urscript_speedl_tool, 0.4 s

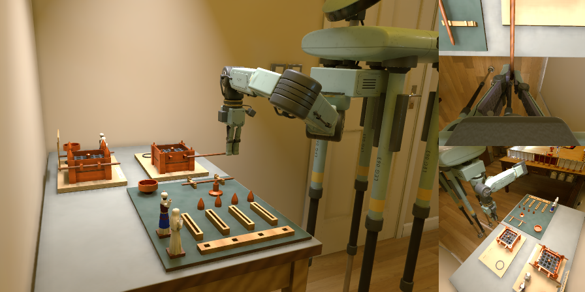R 51 303 1130, 0 100 0, -42 0 91, 6. Base. Camera 383, 1 25 97, 100 -3 0

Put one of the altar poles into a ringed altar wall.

speedl(in_tool([0.055, 0.002, -0.001, 0.00, 0.00, 0.00]), a=5)
rq_move(255)
set_base([0.000, 0.000, 0.000])
